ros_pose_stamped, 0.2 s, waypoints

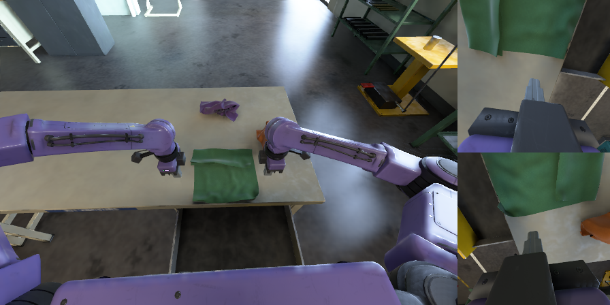R 429 -164 917, 0 0 -100, 100 -3 0, 0. L 438 166 917, 0 0 -100, -100 2 0, 0. Base. Head -3 54. Camera 123 -4 1476, 58 -3 -81, -5 -100 0
right_pose: {position: {x: 0.4293, y: -0.1641, z: 0.9167}, orientation: {x: 0.719, y: 0.695, z: -0.001, w: 0.000}}
right_gripper: {position: 0.0000}
left_pose: {position: {x: 0.4382, y: 0.1661, z: 0.9173}, orientation: {x: 0.698, y: -0.716, z: -0.002, w: 0.001}}
left_gripper: {position: 0.0000}
base: {forward: 0.0000, left: 0.0000, turn_left: 0.000}
head: {pan: -0.053, tilt: 0.949}

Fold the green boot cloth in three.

right_pose: {position: {x: 0.4197, y: -0.1585, z: 0.9156}, orientation: {x: 0.703, y: 0.711, z: -0.001, w: 0.000}}
right_gripper: {position: 0.0220}
left_pose: {position: {x: 0.4383, y: 0.1661, z: 0.9173}, orientation: {x: 0.698, y: -0.716, z: -0.002, w: 0.001}}
